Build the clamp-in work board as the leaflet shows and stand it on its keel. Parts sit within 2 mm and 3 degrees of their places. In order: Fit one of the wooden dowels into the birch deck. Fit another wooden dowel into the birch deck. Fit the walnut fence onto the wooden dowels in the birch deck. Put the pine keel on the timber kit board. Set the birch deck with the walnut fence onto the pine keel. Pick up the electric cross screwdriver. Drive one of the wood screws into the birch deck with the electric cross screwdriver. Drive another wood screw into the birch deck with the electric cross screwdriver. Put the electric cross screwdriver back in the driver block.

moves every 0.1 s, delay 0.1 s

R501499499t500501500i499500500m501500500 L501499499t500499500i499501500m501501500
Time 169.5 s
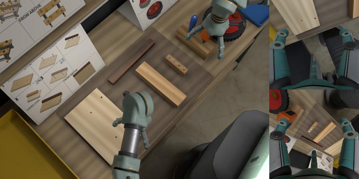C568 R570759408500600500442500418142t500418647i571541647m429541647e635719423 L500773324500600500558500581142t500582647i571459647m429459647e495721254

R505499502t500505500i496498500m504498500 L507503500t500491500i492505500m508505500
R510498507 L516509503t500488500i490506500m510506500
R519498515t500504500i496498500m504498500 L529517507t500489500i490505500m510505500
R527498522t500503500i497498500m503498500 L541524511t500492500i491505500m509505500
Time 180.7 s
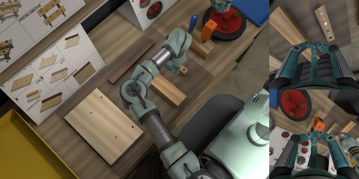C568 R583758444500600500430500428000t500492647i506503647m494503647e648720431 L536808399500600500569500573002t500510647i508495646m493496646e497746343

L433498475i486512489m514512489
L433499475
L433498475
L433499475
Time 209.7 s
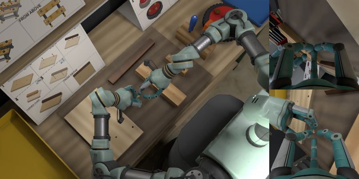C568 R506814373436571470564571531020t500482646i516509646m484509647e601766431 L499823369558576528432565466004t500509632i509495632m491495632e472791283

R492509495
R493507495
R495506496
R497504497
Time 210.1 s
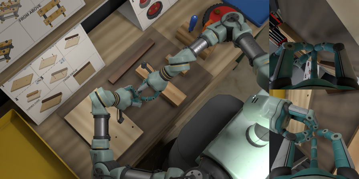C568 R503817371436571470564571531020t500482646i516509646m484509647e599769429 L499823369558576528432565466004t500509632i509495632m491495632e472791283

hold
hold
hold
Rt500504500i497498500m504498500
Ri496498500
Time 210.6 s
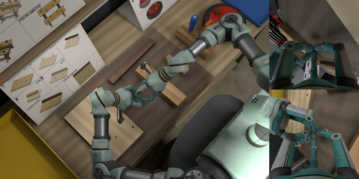C568 R503818371436571470564571531020t500482646i516509646m485509647e598770429 L499823369558576528432565466004t500509632i509495632m491495632e472791283

Rt500505500i496498500m504498500
Rt500504500i496498500m505497500
Rt500504500i496498500
Rt500505500i496497500m505497500
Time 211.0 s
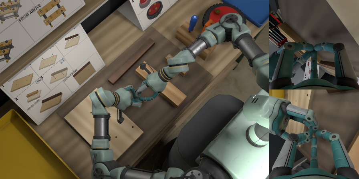C568 R503818371436571470564571531010t500488647i512507647m489506647e598770429 L499823369558576528432565466004t500509632i509495632m491495632e472791283

Rt500499500i496497500m505497500
Ri498498500m501500500
Rt500506497i494497496m507496495 L501498499
Rt500513494i488494492m512493491 Li495501497
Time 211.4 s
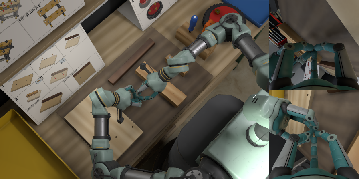C568 R503818371436571470564571531006t500487647i509505647m492505648e598770429 L499823369558576528432565466004t500509632i509495632m491495632e472791283

Rt500514493i487493491m514491490
Rt500510495i490494494m511493493
hold
Rm511492493
Lm506501496
hold
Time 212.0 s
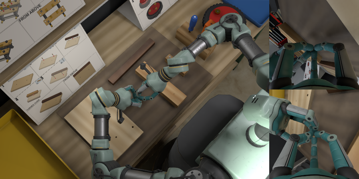C568 R503818371436571470564571531003t500490646i508505646m492505647e598770429 L499823369558576528432565466004t500509632i509495632m491495632e472791283

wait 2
Li497501498m503501498
Lt500500501i500501500m501500500
Lt500502500i501499500m499499500
Lt500503500i503498500m498498500
Lt500504500i503498500m497498500
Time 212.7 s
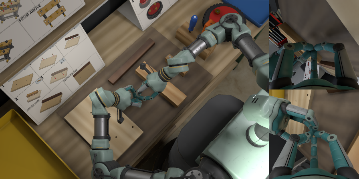C568 R503818371436571470564571531003t500490646i508505646m492505647e598770429 L499823369558576528432565466006t500510633i510495632m490494633e472791283

Lt500503500i502499500
Lt500502500
Lt500502500
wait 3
Ri491493493m510491493
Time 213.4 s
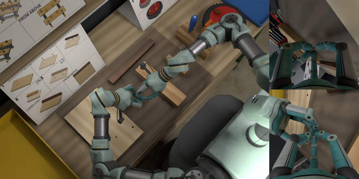C568 R503818371436571470564571531003t500490646i508505646m492505647e598770429 L499823369558576528432565466013t500515633i512493632m487492633e472791283

hold
hold
hold
hold
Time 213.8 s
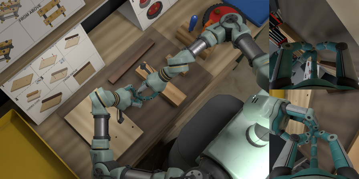C568 R503818371436571470564571531003t500490646i508504645m492504647e598770429 L499823369558576528432565466013t500515633i512493632m487492633e472791283

L501499500
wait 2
L497501498
L493504495
L489506493500500501500
L488507491500501501500
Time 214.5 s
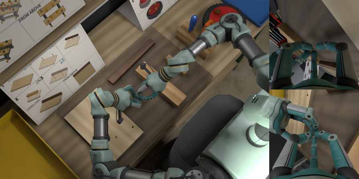C568 R503818371436571470564571531003t500490646i508504645m492504647e598770429 L497824368558576528432565466013t500515633i512493632m487492633e472791283

L487503490500504504500
Rt500510495i491493495m510491493 L486499487499507507500
L484489482499514514500
L482481478499520519500
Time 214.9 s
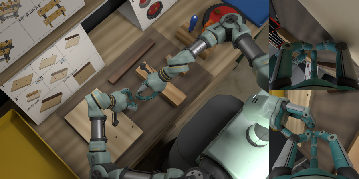C568 R503818371436571470564571531003t500490646i508504646m492504647e598770429 L493825365556579525427561469013t500515632i512493632m487492633e471790281

L481473474499526524500
L480470471498528527500
L480468470498530528500
L480468469498531528500
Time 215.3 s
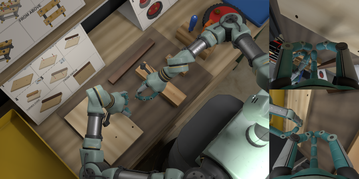C568 R503818371436571470564571531003t500490646i508504646m492504647e598770429 L486818357539592512409540491013t500515632i512493632m487492633e464777280

L478469468498532527500
L476471467499534525500
L473475466500536521500
L471478465500538516500
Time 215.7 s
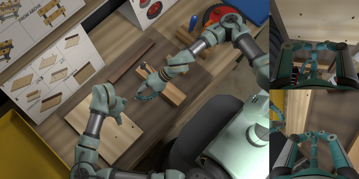C568 R503818371436571470564571531003t500490646i508504646m492504647e598770429 L478809347513599502404512524014t500515632i512493632m487492633e459761278

L468482465501539511500
L466486465501540506500
L465489464501541503500
L464490465500542501500
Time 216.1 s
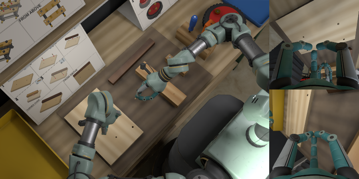C568 R503818371436571470564571531003t500490646i508504646m492504647e598770429 L467804336501600500422501562013t500515632i512493632m487492633e457750268

L464490465500542501500
L464491466500542501500
L465491465500542500500
L466491467500541500500
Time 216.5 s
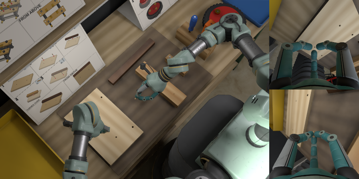C568 R503818371436571470564571531003t500490646i508504646m492504647e598770429 L456801325500600500457500590013t500515632i512493632m487492633e457744255

L471492471500535500500
L477494477500528500500
L486495486500518501500
hold
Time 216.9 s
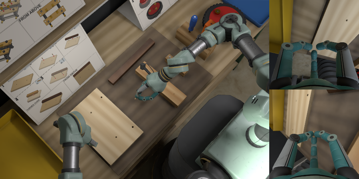C568 R503818371436571470564571531003t500490646i508504646m492504647e598770429 L446800316501600500493500600013t500515632i512493632m487492633e459741247

hold
L501498499
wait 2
Lt500503502i503498502m498499502
Lt500517511i515491511m486492511
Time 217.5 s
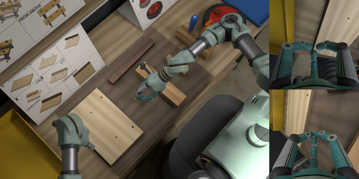C568 R503818371436571470564571531003t500490646i508504646m492504647e598770429 L445799315500600500498500600013t500515632i512493632m487492633e459740245

Lt500538516i536479517m465480517
Lt500555512i545474513m455474512
Lt500547503i540477503m459476503
Lt500529497i527485497m473484497
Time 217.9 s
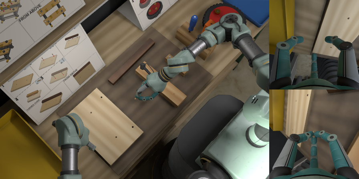C568 R503818371436571470564571531003t500490646i508504646m492504647e598770429 L445799315500600500498500600087t500553649i544474650m456475650e459740245

hold
hold
hold
R506488501501500497500 Lt500488500i493504500m507504500
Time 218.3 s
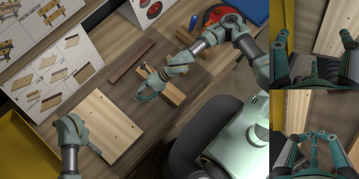C568 R503818371436571470564571531003t500490646i508504646m492504647e598770429 L445799315500600500498500600142t500582647i571460647m430459647e459740245

R509479502503500493500e490471505 Lt500486500i490505500m510506500
R506475499508500484500 Li491505499
R501479494512500475500 Lt500493499i491505499m508505499
R496485490515499467500t500512494m510490492 Lt500495500i491505500m508505499
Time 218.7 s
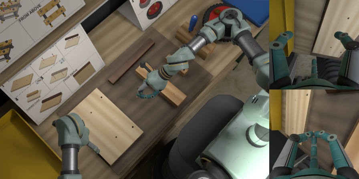C568 R504813371443578473570563534003t500490646i508504646m492504647e595763430 L445799315500600500498500600122t500568647i560465647m440465647e459740245

R492489487517500463500i489491493m512489492 Lt500495500i490506500m509505499
R490491483518500462500t500514493i488490491m513488490 Lt500495500i490506500m510506500
R489492476518500463500i487490491m514488490 Lt500493500i490506500m511506500
R488494462514499471500 Lt500493500i490506500m511506500
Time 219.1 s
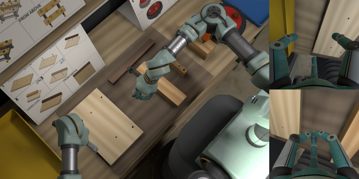C568 R502811368478597489587525542002t500490647i508504646m492503646e572744421 L445799315500600500498500600099t500561647i548472647m451472647e459740245

R487497448510500480500 L502498500t500492500i490506500m510506500
R487500438t500510495i492494495m509491493 Lt500492500i490506500m510506500
R487503436 Lt500492500i489506500m510506500
R489510445t500511494 Lt500491500i489506500m510506500
